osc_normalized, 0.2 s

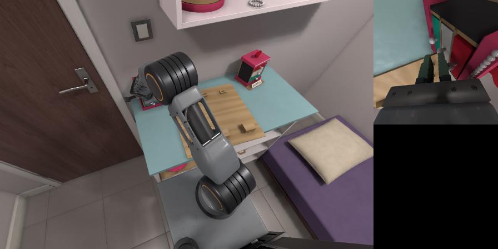R 614 100 910, 43 -23 -87, 90 11 41, 14. Base. Camera 6 141 1536, 51 -20 -83, -37 -93 0

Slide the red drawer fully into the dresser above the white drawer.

[0.023, -0.002, 0.000, 0.000, 0.000, 0.000, 0.71, 0.000, 0.000, 0.000]
